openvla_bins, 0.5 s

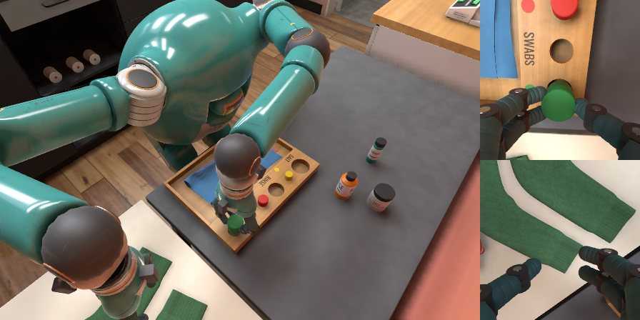R -159 229 471, -2 62 78, -16 -77 61, 38, tips 0 -28 145, 12 27 146, -12 27 146. L -10 137 637, -2 61 79, 73 56 -40, 25, tips 0 22 145, 12 -21 147, -12 -20 146. Base. Camera 654, 1 -62 -79

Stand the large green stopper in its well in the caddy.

128 128 128 128 128 128 78 128 128 128 128 128 128 128 128 128 128 139 141 128 128 128 22 128 128 128 128 128 128 128 128 128 128 128 128
